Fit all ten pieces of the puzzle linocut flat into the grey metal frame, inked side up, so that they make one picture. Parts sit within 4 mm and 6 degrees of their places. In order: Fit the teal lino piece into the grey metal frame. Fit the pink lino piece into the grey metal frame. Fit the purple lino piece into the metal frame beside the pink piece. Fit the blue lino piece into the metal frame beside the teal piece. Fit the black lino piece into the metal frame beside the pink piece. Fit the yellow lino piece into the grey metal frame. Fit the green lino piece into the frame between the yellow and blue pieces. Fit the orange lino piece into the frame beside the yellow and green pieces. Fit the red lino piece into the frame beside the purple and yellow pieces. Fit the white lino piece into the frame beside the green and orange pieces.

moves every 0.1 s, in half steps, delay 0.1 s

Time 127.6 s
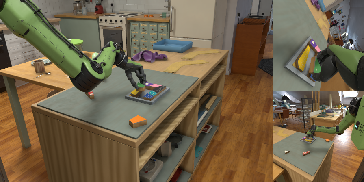C524 R498606515534589470563501577032t515522624i523572625m506567625r490543556e455563437

R502498502499510504500
hold
hold
hold
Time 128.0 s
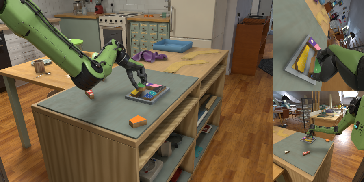C524 R498605515531590468567503574032t515522624i523572625m506567625r490543556e454563439

R502508502500502500500
R503516504500504502500
R503522506503504504500
R505524505503504504500
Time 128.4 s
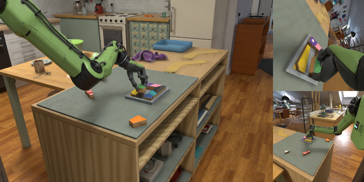C524 R498609515529590469568504573032t515522624i523572625m506567625r490543556e453564440

R503522504
R500518500500500502500
R497516496t501513497i499492498m501494498
R497516494500498500500
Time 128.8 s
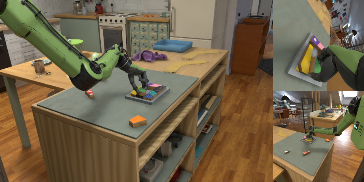C524 R499613516527591469569504573032t515522624i523572625m506567625r490543556e452564441

R497518494500498500500
R497518494
R500516498500500502500
R500512500
